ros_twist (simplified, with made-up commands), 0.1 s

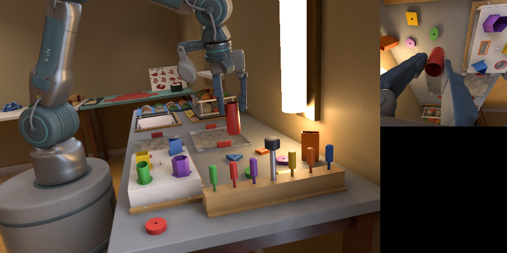R 497 -246 183, 9 15 -98, -88 48 -1, 36. Base. Camera 197 -886 336, 28 92 -26, 94 -32 -11

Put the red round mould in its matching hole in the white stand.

twist: {linear: {x: -0.208, y: 0.107, z: 0.001}, angular: {x: 0.02, y: 0.01, z: 0.64}}
gripper: {position: 0.031}
cmd_vel: {linear: {x: 0.000, y: 0.000}, angular: {z: 0.00}}
